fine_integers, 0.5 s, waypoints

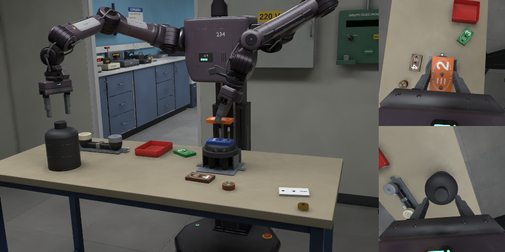R 586 -458 211, 0 0 -100, 94 -34 0, 66. L 424 123 188, 1 -37 -93, -100 0 -1, 53. Base. Camera 1794 584 501, -90 -38 -23, -38 92 -3
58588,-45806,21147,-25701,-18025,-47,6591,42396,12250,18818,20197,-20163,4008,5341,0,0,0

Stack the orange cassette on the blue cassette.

58572,-45794,21162,-25707,-18030,-42,6591,42377,12276,17795,20203,-20159,4001,4353,3,-6,3
